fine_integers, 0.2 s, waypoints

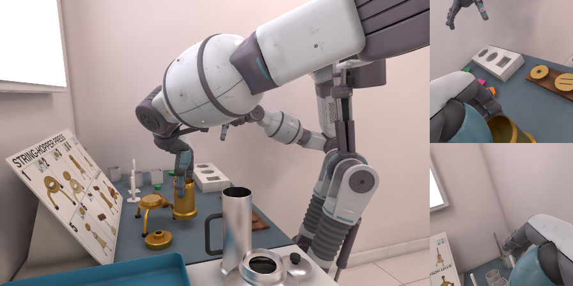R 473 -79 1030, 38 76 -52, 92 -25 30, 119, tips 21 -14 152, 30 130 154, 6 130 155. L 464 347 937, 0 0 -100, -10 99 0, 49, tips 21 -23 153, 29 -94 154, 5 -91 154. Base. Camera 261 1010 1192, 16 -97 -19, -99 -17 -1
47327,-7856,103017,-18283,-16603,-12840,11900,2129,-1360,15191,2993,12962,15359,577,13029,15450,46443,34737,93728,1607,-31332,-19,4891,2110,-2313,15306,2939,-9413,15446,535,-9074,15431,0,0,0

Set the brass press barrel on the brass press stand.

47245,-7899,102982,-18284,-16598,-12836,11900,2125,-1353,15192,2996,12954,15362,572,13023,15453,47032,34888,97528,4467,-31053,-13,3407,2329,-5126,14687,2899,-7559,15059,585,-8059,15146,-13,1,-1
